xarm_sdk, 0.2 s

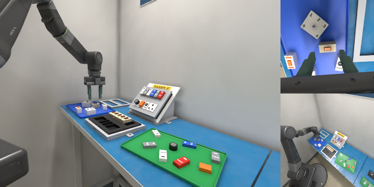R 598 -8 71, 0 0 -100, 91 -42 0, 52. Camera -59 -587 248, 90 40 -17, 41 -91 4
arm.set_servo_cartesian([598.0, -7.5, 70.7, -179.9, 0.3, 64.9])
arm.set_gripper_position(402)

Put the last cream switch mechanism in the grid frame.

arm.set_servo_cartesian([599.6, -4.6, 70.0, -179.9, -0.1, 64.7])
